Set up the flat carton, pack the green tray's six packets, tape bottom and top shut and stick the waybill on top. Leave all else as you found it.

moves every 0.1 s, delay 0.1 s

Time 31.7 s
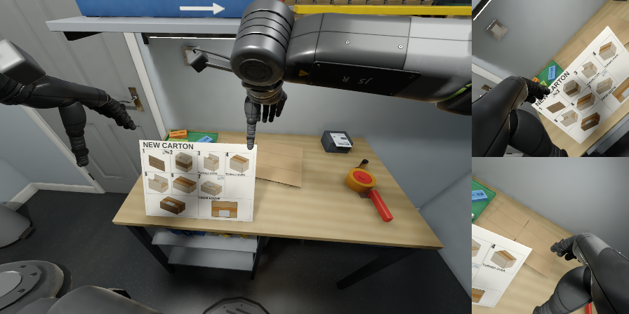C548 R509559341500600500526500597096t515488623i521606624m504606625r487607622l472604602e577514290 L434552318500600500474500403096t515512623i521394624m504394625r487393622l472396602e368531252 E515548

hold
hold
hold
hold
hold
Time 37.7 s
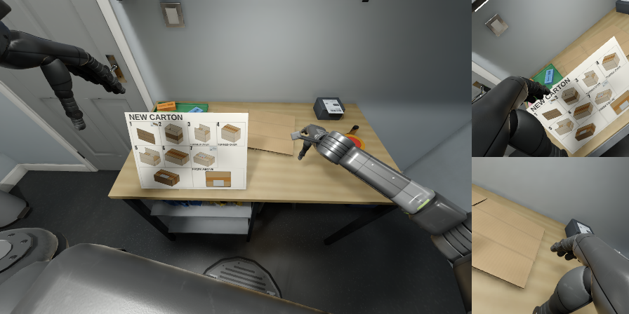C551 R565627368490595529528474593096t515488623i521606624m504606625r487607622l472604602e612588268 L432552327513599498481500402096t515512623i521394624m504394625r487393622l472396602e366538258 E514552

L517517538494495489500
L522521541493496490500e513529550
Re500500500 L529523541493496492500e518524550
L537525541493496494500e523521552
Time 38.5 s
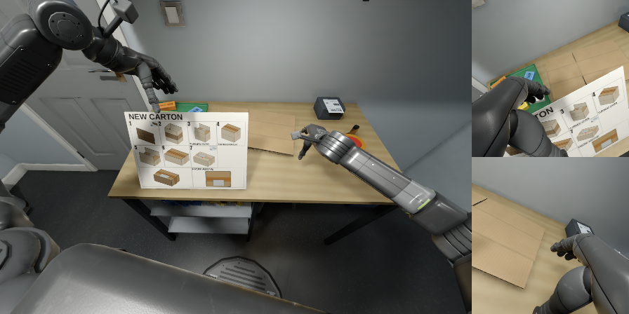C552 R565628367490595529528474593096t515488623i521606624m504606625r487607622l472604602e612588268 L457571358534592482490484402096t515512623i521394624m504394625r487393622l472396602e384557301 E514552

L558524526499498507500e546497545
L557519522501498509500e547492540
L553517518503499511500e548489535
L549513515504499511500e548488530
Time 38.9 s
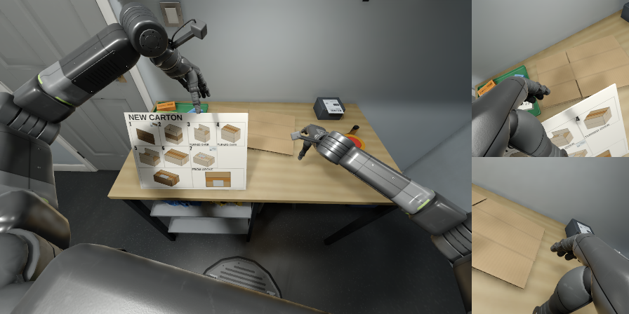C552 R564628367490595529528475593096t515488623i521606624m504606625r487607622l472604602e612588267 L477580368526594480494481402096t515512623i521394624m504394625r487393622l472396602e398555314 E514552

L544510513506499511500e545486524
L538507511507498511500e541483519
L532505509508499510500e536484514
L526503507507499509500e532489511
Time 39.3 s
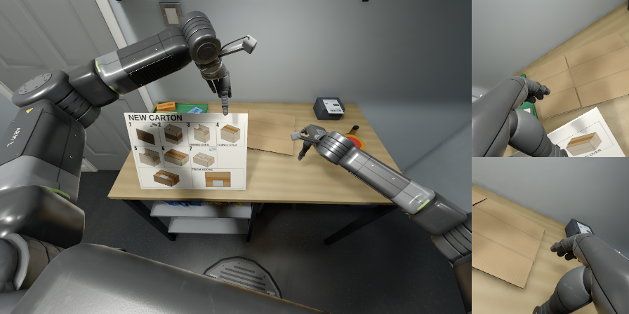C552 R564628367490595529528475593096t515488623i521606624m504606625r487607622l472604602e612588267 L495585375510599487498488401096t515512623i521394624m504394625r487393622l472396602e419548326 E514552

L520500505507499507500e525491507
L514500503505499505500e520492505
L509499502504500503500e513494503
L504498501
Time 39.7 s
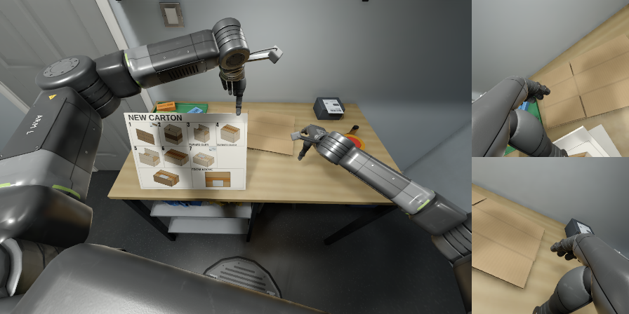C552 R564628367490595529528475593096t515488623i521606624m504606625r487607622l472604602e611588267 L502586377501600495500495400096t515512623i521394624m504394625r487393622l472396602e426546328 E514552

hold
hold
hold
hold
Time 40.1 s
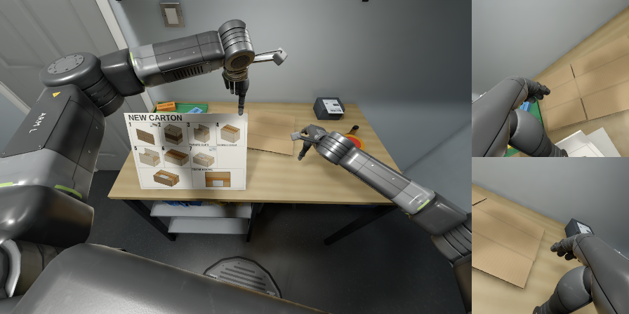C552 R564628367490595529528475593096t515488623i521606624m504606625r487607622l472604602e612588267 L503586378500600497500497400096t515512623i521394624m504394625r487393622l472396602e428545328 E514552

hold
hold
L499498498
hold
L499498498
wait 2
L500500498499500500500m500501500r500501500
L499508495494500500500t500494501i500506501m500506500r500506500l500504502
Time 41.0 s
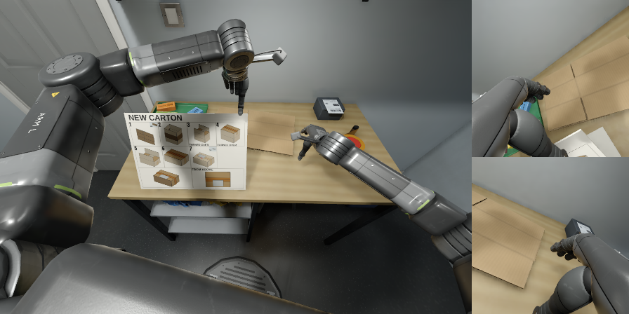C552 R564628367490595529528475593096t515488623i521606624m504606625r487607622l472604602e612588267 L503586377500600496500496400096t515512623i521394624m504394625r487393622l472396602e427545328 E514552

L498516492488501500500t500489501i500511501m500512500r500512500l500509504
L497521491485501501500t500488501i500512501m500512500r500512500
L497521490484501501500t500487500i500512500m500512500r500512500
L498521489485500500500t500488500i500511500m500512500r500512500l501505503
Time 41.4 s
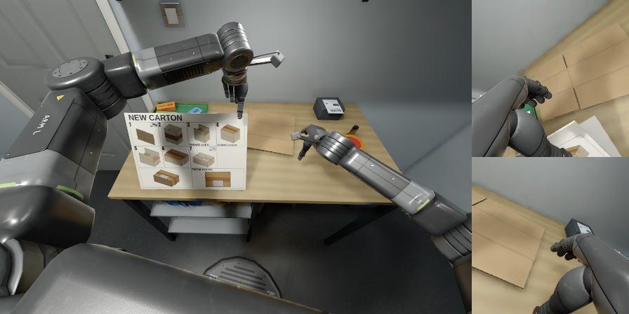C552 R564628367490595529528475593096t515488623i521606624m504606625r487607622l472604602e612588267 L502592374499598481499481402079t515500624i521406626m504406625r488406622l472404606e429548329 E514552

L500519490487500500500t500488500i500511500m500512500r500512500l501509503
L500512493492500500500t500487500i500511500m500512500r500512500l501513503
Lt500496500i500501500m500501500r500505500l500510501
L499499498499500500500t501484498i500508499m500503499r500504500l500508500
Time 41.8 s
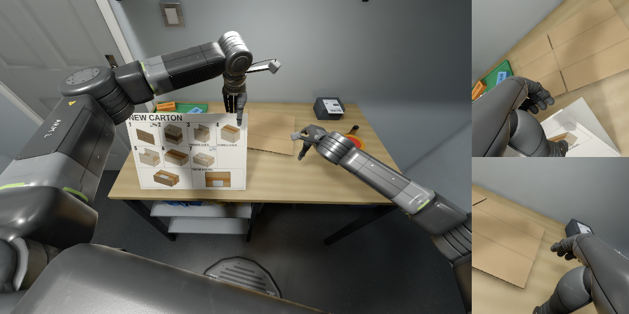C552 R564628367490595529528475593096t515488623i521606624m504606625r487607622l472604602e611588267 L502599371499594466499466406050t515486624i521420626m504420625r488420622l473415609e430551329 E514552

Lt500499500i500504500m500504500r500503500l500502500
Lt500497500i500505500m500505500r500505500l500505500
Lt499499500i500504500m500504500r500505500l500505500
Lt500497500i500505500m500505500r500505500
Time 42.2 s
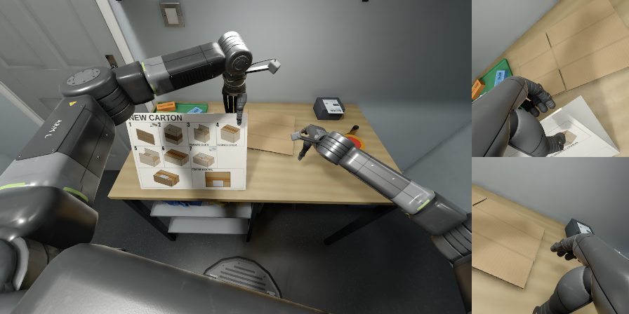C552 R564628367490595529528475593096t515488623i521606624m504606625r487607622l472604602e612588267 L502599370499594466499466406042t515480624i521425625m504423625r488424622l473420609e430551329 E514552

Lt500497500i500505500r500505500l500505500
Lt500497500i500505500m500505500r500505500l500505500
Lt500497500i500505500m500505500r500505500l500505500
Lt500497500i500505500m500505500r500505500l500505500
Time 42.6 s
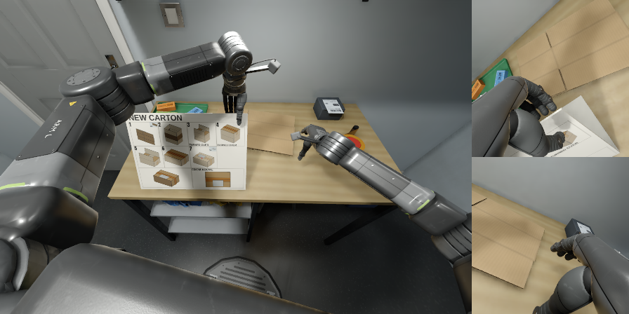C552 R564628367490595529528475593096t515488623i521606624m504606625r487607622l472604602e612588267 L502599370499594466499466406032t515477624i521431625m504429625r488431622l473428609e430551329 E514552

Lt500497500i500505500m500505500r500505500l500505500
Lt500497500i500505500m500505500r500505500l500505500
Lt500496500i500505500m500505500r500505500l500505500
Lt500496500i500505500m500505500r500505500l500505500
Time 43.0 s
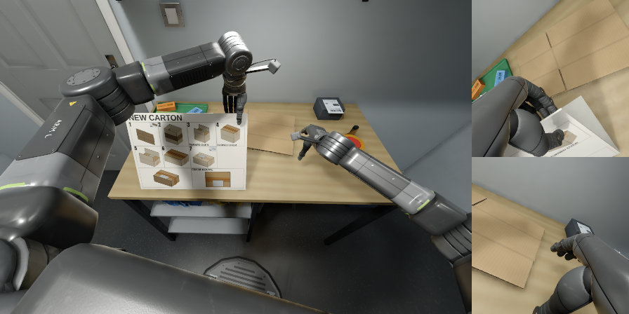C552 R564628367490595529528475593096t515488623i521606624m504606625r487607622l472604602e612588267 L502599370499594466499466406022t515473624i521437625m504436625r488437622l472434609e430551329 E514552

Lt500496500i500505500m500505500r500505500l500505500
Lt500496500i500505500m500505500r500505500l500505500
Lt500496500i500506500m500505500r500505500l500505500
Lt500496500i500506500m500505500r500505500l500505500
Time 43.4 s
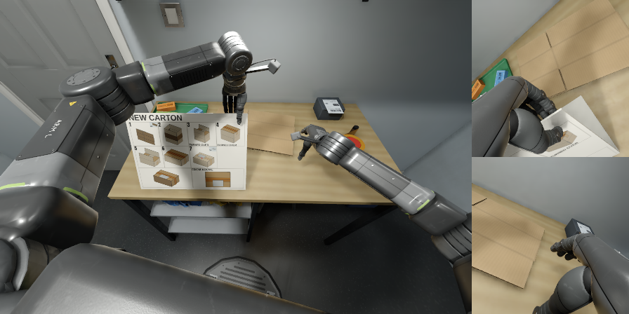C552 R564628367490595529528475593096t515488623i521606624m504606625r487607622l472604602e612588267 L502599370499594466499466406012t515469624i521443626m504441625r488442622l472440609e430551329 E514552

Lt500496500i500506500m500505500r500505500l500505500
Lt500501500m500505500l500504500
Lt500494498i500504498m500501499r500505500l500506500
Lt501482494i499509496m500503498
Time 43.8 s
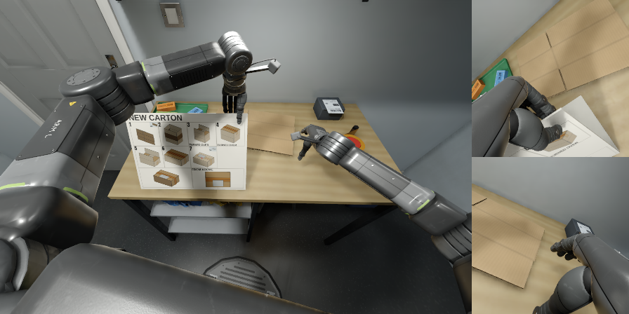C552 R564628367490595529528475593096t515488623i521606624m504606625r487607622l472604602e612588267 L502599370499594466499466406004t515467624i521449626m504448625r488449622l472446609e430551329 E514552

Lt503468486i499515492m500505496
Lt505463481i498519490m500508496r501507497l502503499
Lt505465481i499519489r502508496
Lt505465481i500521489m501507496r502509496l503504498
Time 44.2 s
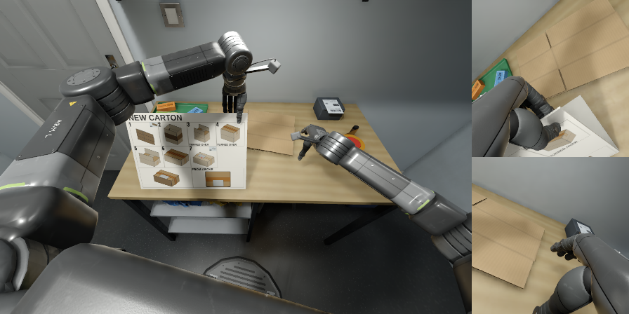C552 R564628367490595529528475593096t515488623i521606624m504606625r487607622l472604602e611588267 L502599370499594465498465406000t515462623i519451625m504450623r487450623l471449610e430551329 E514552

hold
Lr501508496l501503499
L496499499
L490499499
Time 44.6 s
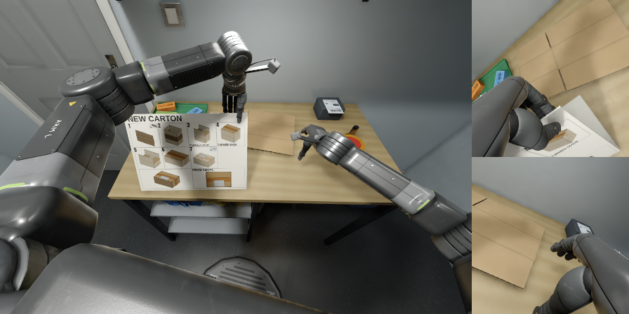C552 R564628367490595529528475593096t515488623i521606624m504606625r487607622l472604602e612588267 L502599370499594465498465406000t516462623i521451625m504450623r487451622l471450609e430551329 E514552

L480499500
L469499500e476499494
L461499500e469498491
L458499500e467498489
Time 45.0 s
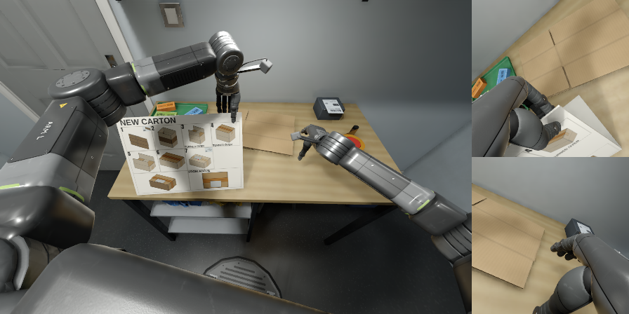C552 R564628367490595529528475593096t515488623i521606624m504606625r487607622l472604602e611588267 L495599371500594466498466406000t516462623i521450625m504450623r487452622l472451609e424552327 E514552

L459499500
L459499500
L459499500
L459499500t503466482i497523488m500506497r502507497
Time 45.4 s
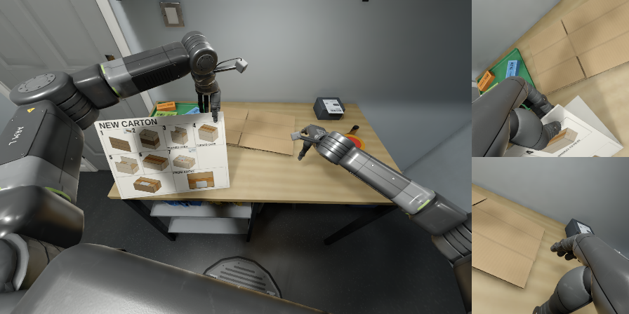C552 R564628367490595529528475593096t515488623i521606624m504606625r487607622l472604602e612588267 L477599371500594466499466406000t516462623i521450625m504450623r487452622l472451609e409551321 E514552

L460499500
L460499500
L460499500
L460499500
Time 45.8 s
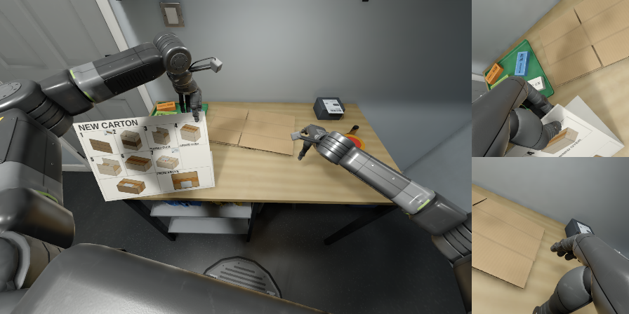C552 R564628367490595529528475593096t515488623i521606624m504606625r487607622l472604602e612588267 L464598372500594466499466406000t517462623i521450625m504451623r487453622l473452609e401552317 E514552

L468499500t500482493i498512495m501503499r501503498e483497487
L482499499t499500500i500501500m500499500r500499500
Lt500501500i500499500l500499500
Lt500501500i501499500m499498500r500498500l500498500
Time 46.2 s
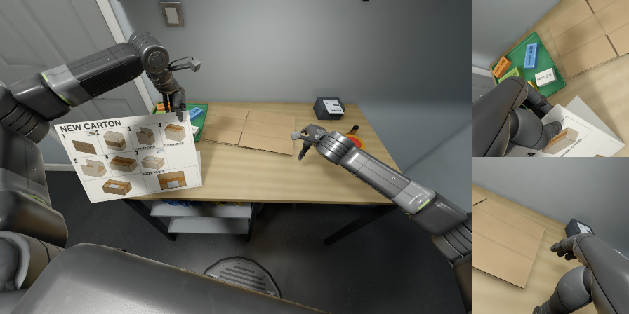C552 R565628367490595529528474593096t515488623i521606624m504606625r487607622l472604602e612588268 L451598372500594466499466406000t517463624i521448626m504450624r488452622l473452609e394551311 E514552

Lt500501500i500498500m500498500r500498500l500497500
L501499499t500501499i501494501m500497500r500497500l500496500
Lt499507500i501485499m500490501r500489500l499489500
Lt498515500i501477497m500486501r500480500l499483501
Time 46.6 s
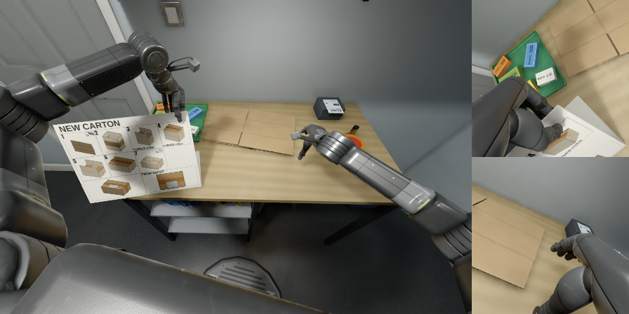C552 R564628367490595529528475593096t515488623i521606624m504606625r487607622l472604602e612588267 L451598372499594465499465406004t517466624i521448626m504447623r488450622l473448609e394551311 E514552

Lt498516500i500480497m500485501l500480501
Lt499508501i499489500m500488501r500491499
Lt500501501i499498502r500493500l501492500
hold
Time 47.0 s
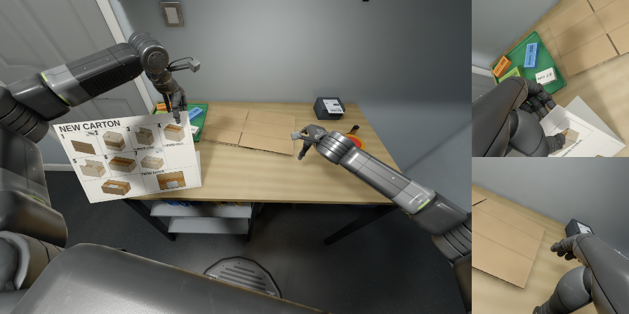C552 R565628367490595529528475593096t515488623i521606624m504606625r487607622l472604602e612588267 L451598372499594466499466406038t515481624i521426625m503430625r488432621l472427610e394551311 E514552

L501494501504500500500
L501485505509500500500
L501477508514500500500
L501474509516500500500
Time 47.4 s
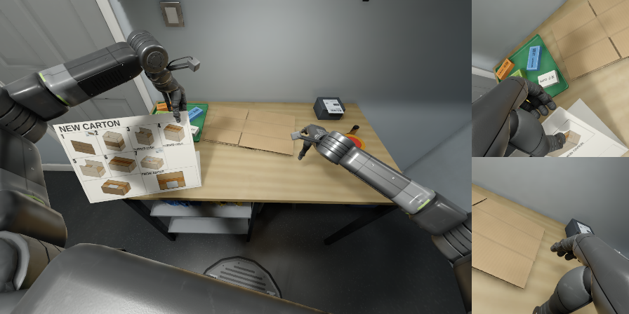C552 R564628367490595529528475593096t515488623i521606624m504606625r487607622l472604602e612588267 L451595374499596473499473404036t515479625i521427626m503428625r487427622l473426610e392550310 E514552

L501480507513500499500
L500489503507500499500
hold
hold
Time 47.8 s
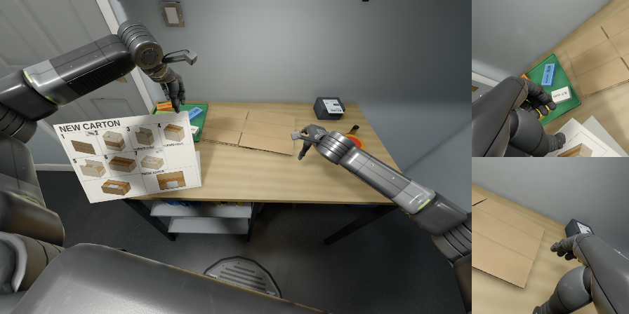C552 R565628367490595529528475593096t515488623i521606624m504606625r487607622l472604602e612588268 L451589377500599487499487401036t515479625i521427626m503428625r487427622l473425610e391549309 E514552

L501499499
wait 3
L502499499
hold
hold
